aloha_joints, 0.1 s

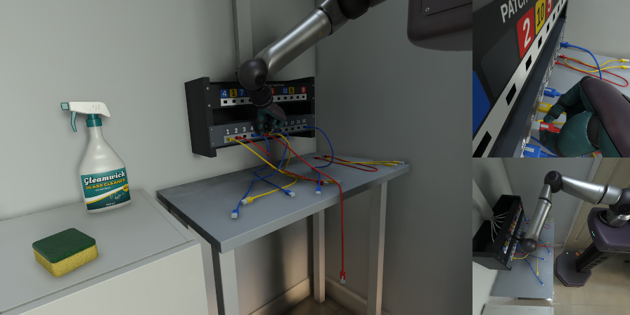R joints 19 89 58 89 58 -92 4, 608 46 937, 52 -3 -86, -8 -100 -1, 1, tips 14 36 124, 17 59 126, 6 45 62, -10 43 56, -22 42 51. Torso joints 870. Base. Camera -43 588 1031, 82 -53 -20, -56 -83 -8
[0.325, 1.550, 1.015, 1.555, 1.006, -1.600, 0.076, 0.01, 0.014, 0.036, 0.124, 0.017, 0.059, 0.126, 0.006, 0.045, 0.062, -0.010, 0.043, 0.056, -0.022, 0.042, 0.051, 0.870, 0.000, 0.000, 0.000]

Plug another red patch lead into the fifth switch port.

[0.320, 1.551, 1.016, 1.534, 1.007, -1.591, 0.061, 0.00, 0.018, 0.055, 0.117, 0.020, 0.037, 0.117, 0.006, 0.045, 0.062, -0.010, 0.044, 0.056, -0.021, 0.041, 0.051, 0.870, 0.000, 0.000, 0.000]
